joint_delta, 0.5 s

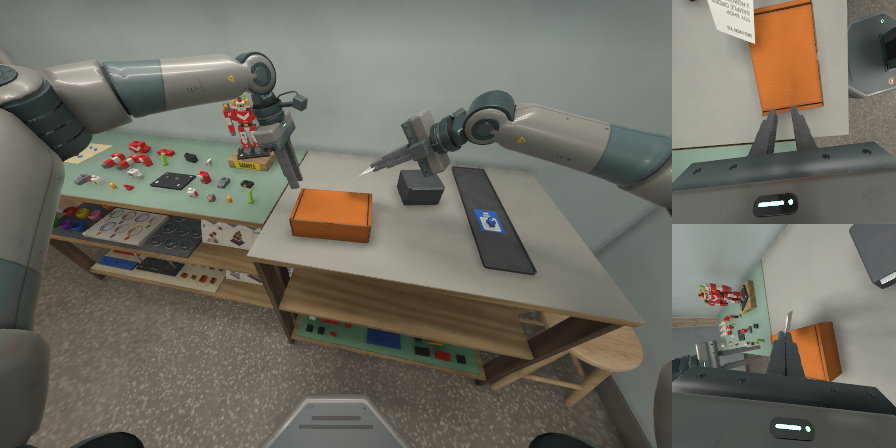R joints 94 51 -84 113 -94 47 103, 670 -110 184, 46 62 -63, -38 -51 -77, 0. L joints 106 29 -100 84 -68 80 -46, 669 113 137, -3 -21 -98, -99 15 0, 26. Torso joints 550. Base. Head 0 45. Camera 137 -1 498, 71 0 -71, 0 -100 0

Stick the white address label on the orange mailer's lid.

R441387560385750552114499 L500500500502500500501500 B500500500
